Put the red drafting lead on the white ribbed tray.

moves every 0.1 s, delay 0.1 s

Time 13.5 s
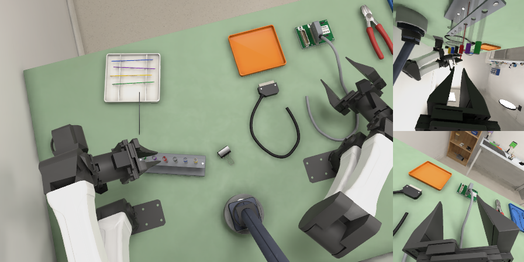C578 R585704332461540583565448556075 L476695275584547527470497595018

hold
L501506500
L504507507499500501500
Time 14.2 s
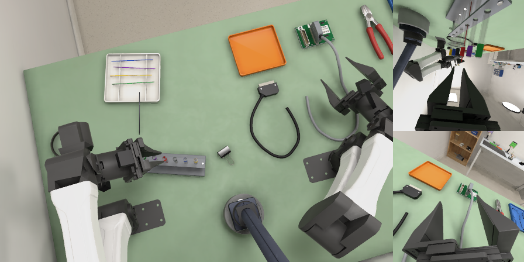C578 R585704332461540583565448556075 L478698276585547524474498597018

L505509500
hold
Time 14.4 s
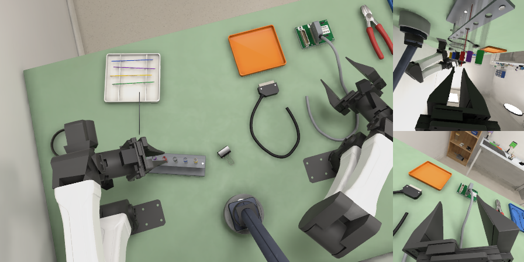C578 R585704332461540583565448556075 L479700276586547522475499597018

hold
L502501500
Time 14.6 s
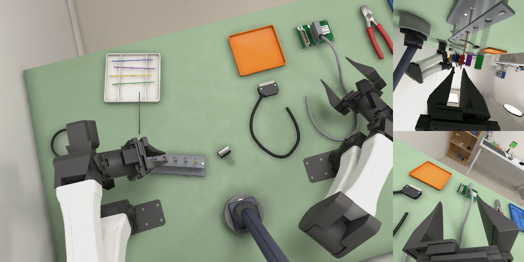C578 R585704332461540583565448556075 L479701276586547523475499597018

hold
hold
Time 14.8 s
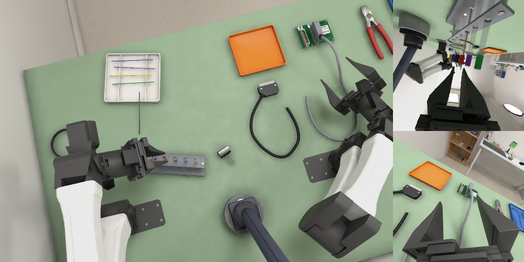C578 R585704332461540583565448556075 L479700276585547523475498597018

L502502501
L502503502499500499500
L502504503
L502505502
